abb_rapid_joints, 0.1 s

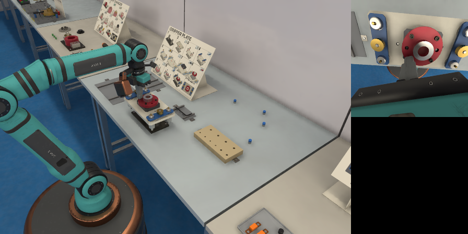R joints -18 -27 120 0 87 167, 369 97 985, 0 0 -100, 50 -86 0, 0. Base. Camera 110 -1021 1700, 29 75 -59, 93 -37 -1
MoveAbsJ [-17.5,-26.8,119.7,0.0,87.0,167.3], vmax, fine, tool0;
g_MoveTo 0.0;
Set_base [0.0,0.0,0.0];

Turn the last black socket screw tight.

MoveAbsJ [-17.5,-26.9,119.5,0.0,87.2,165.8], vmax, fine, tool0;
Set_base [0.0,0.1,0.0];
